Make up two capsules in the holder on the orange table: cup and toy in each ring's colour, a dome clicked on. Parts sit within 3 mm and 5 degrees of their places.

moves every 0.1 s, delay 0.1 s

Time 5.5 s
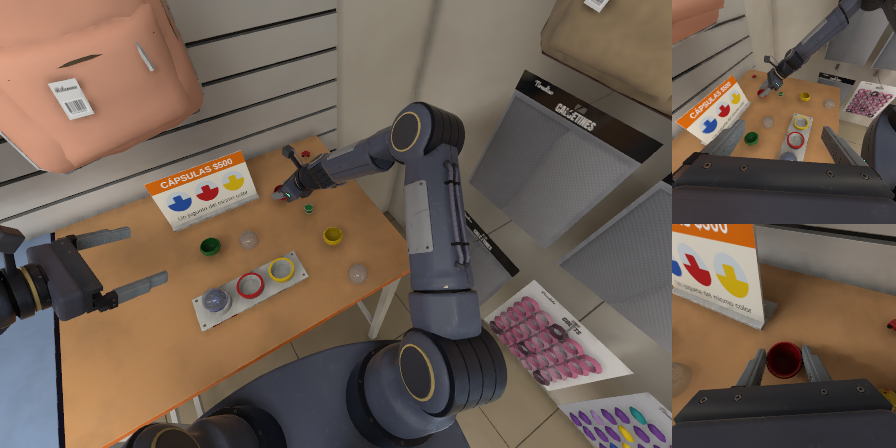C554 R455671404437570535549500587051e534575346 L419609313556550566574506433110e420532222

R495467467501496500500
R494473456500495500500
R492482449500494500500
R492490446500494500500
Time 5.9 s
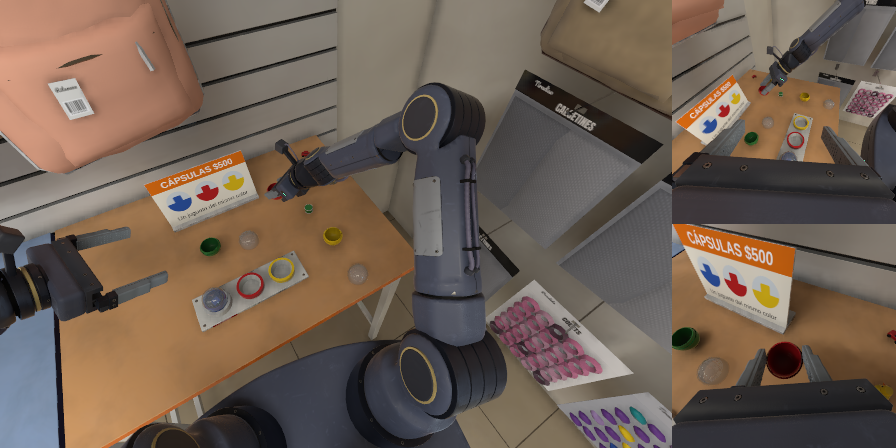C554 R453658393436569533545500589051e536564339 L419609313556550566574506433110e420532222

R492494445500495500500
R492498445499495500500
R492501444499495500500
R492502444500495500500e506507504
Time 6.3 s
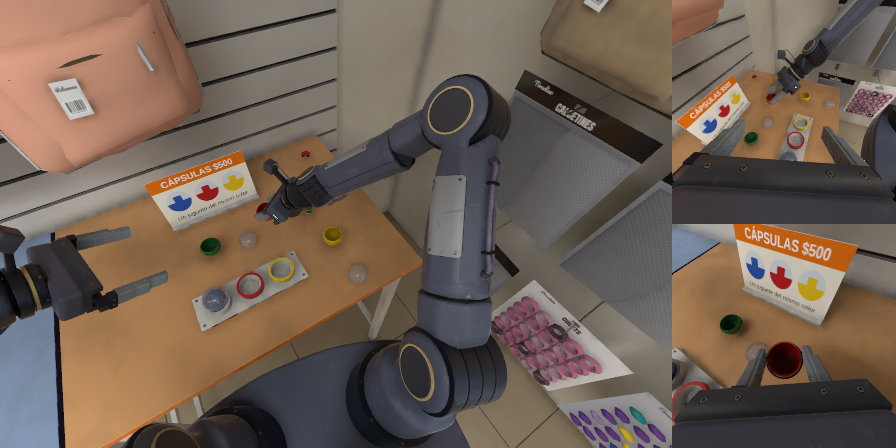C554 R450656371434570528538500592051e543561338 L419609313556550566574506433110e420532222

R492503444500495500500e501508506
R491504444500495500500
R492505446500495500500
R492507448500495500500 L501500499
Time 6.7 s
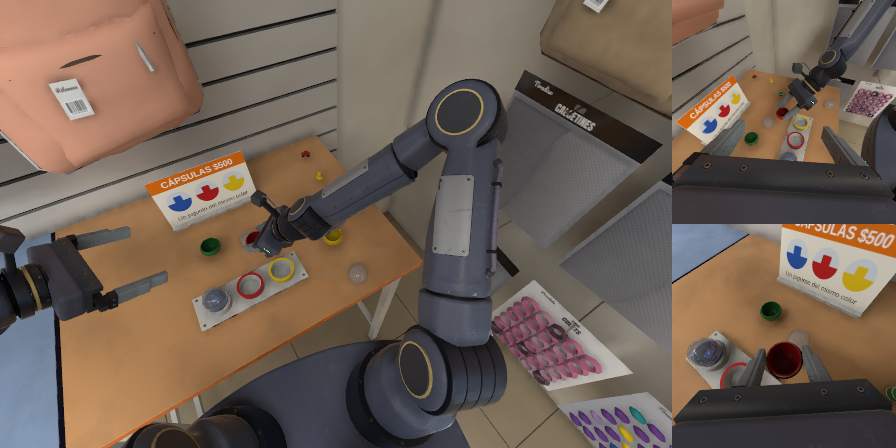C554 R446657348432570523532500595051e545565340 L419610314556550566574507433110e420532223

R493507455500496500500
R495508465499497500500
R498508479499498500500
R500505491
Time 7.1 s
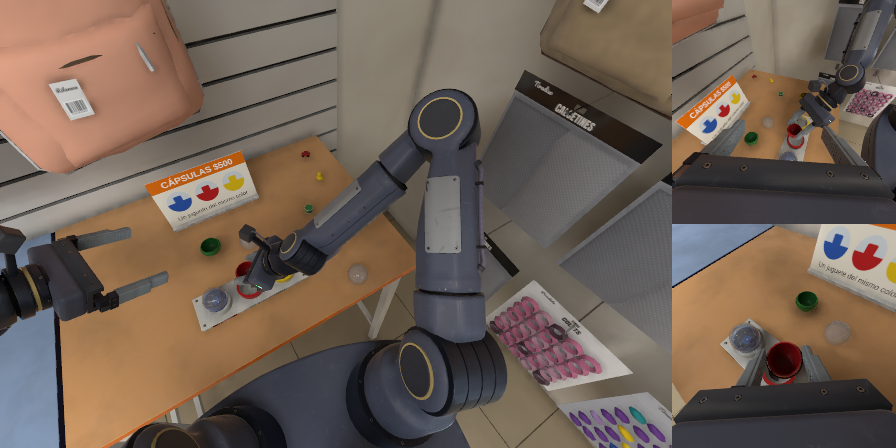C554 R443660330431570519527500596051e539570344 L419610314556550566574506433110e420532223

R500501497500499500500
hold
hold
hold
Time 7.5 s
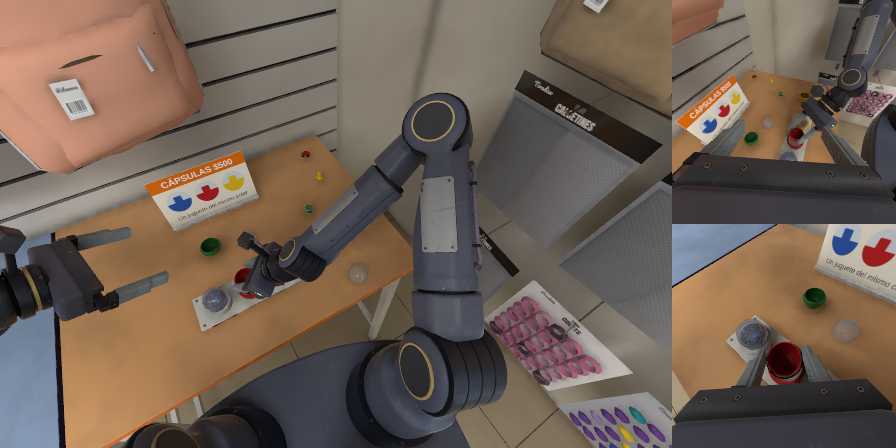C554 R443662327431570518525500597051e538572345 L419610313556550566574506433110e420532223

R501505500
R501511499
R501516499
R501516499
R501513500
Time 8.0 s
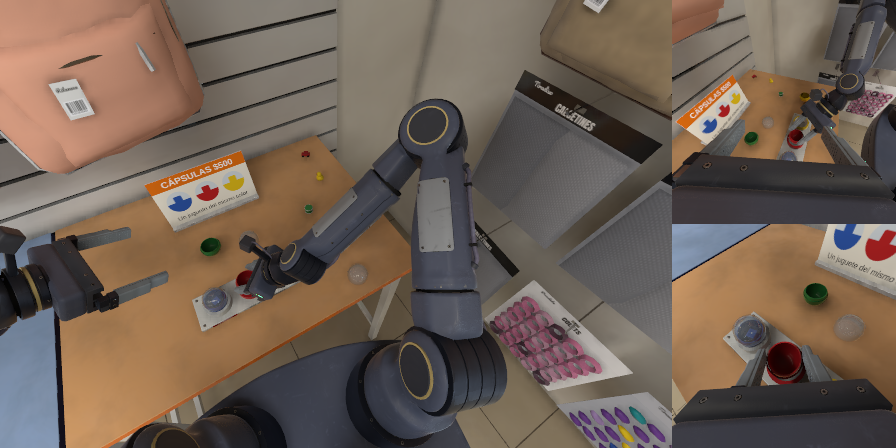C554 R443666327431570518525500597051e537577347 L419610314556550566574506433110e420532223

R500508500501500501511
R500504499
R501501499
hold
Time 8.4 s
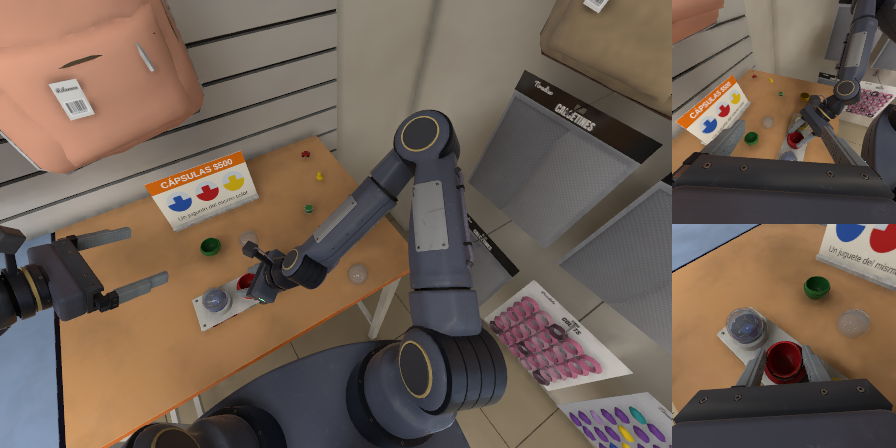C554 R443670327430569518525500597051e537583350 L419610313556550566574506433110e420532222

hold
hold
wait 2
R502490500500502499500
R504480502500504499500
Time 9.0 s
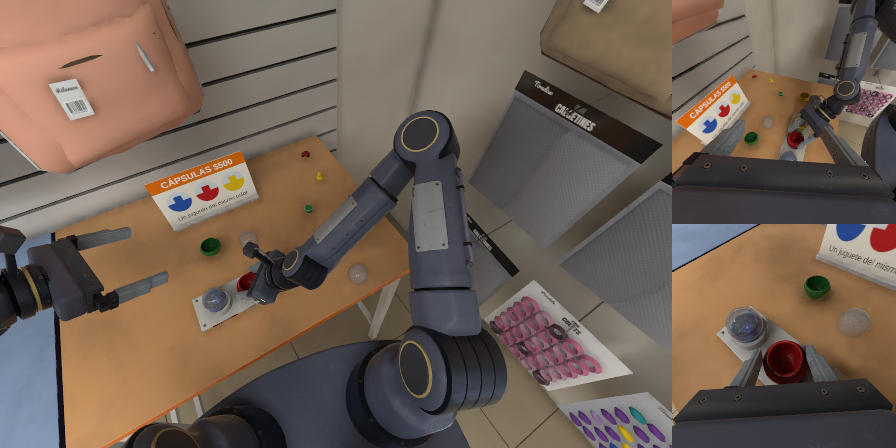C554 R443670327430569518525500597062e537583350 L419610313556550566574506433110e420532222

R513470508499507499500
R524466515499511499500
R535470522499513499500
R541479526499514499509
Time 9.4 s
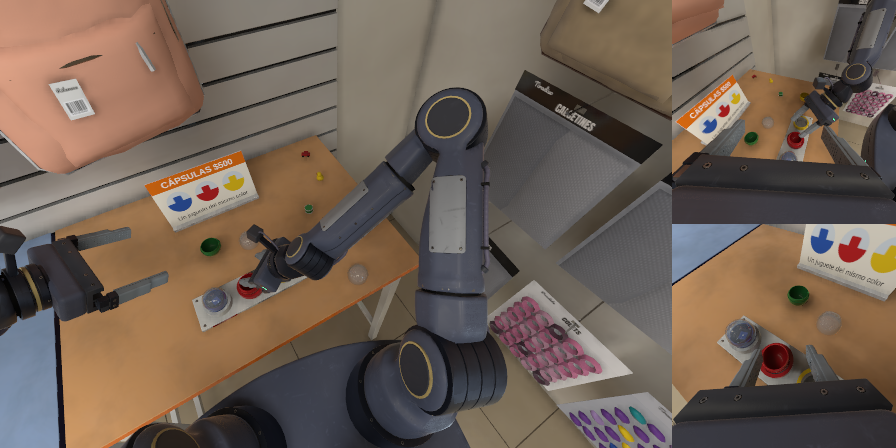C554 R448659331434571524535500594062e542569343 L419610313556550566574506433110e420532222

R544488528499514499500
R545494529500514499500
R546498529500513499500
R546500529499513498500
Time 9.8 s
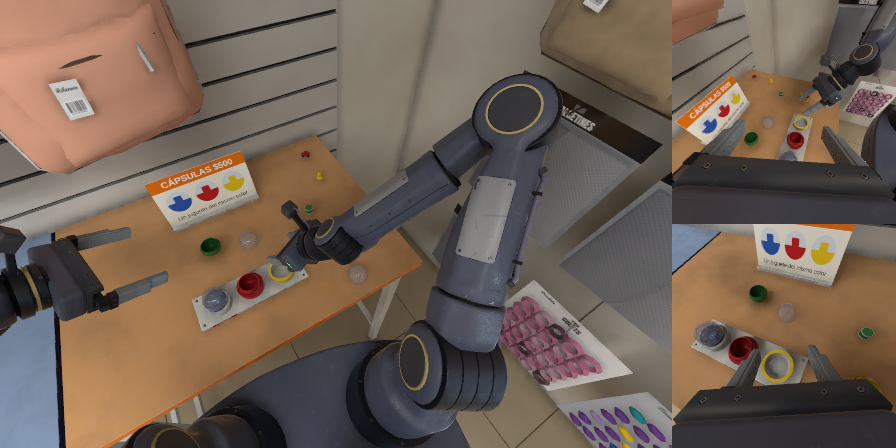C554 R468653344441572538554500584071e557559333 L419610314556550566574506433110e420532223

R546502529499513498500
R546503529499513498500
R544505526500512499500
R539506523500511499500
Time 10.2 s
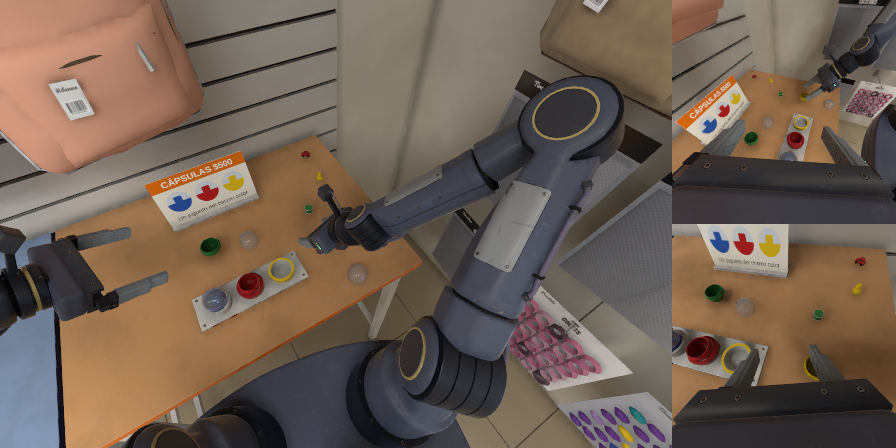C554 R486654356451574546569500573071e568555325 L419610314556550566574506433110e420532223

R529508517500509499500
R516507510500506499500
R506505503
hold
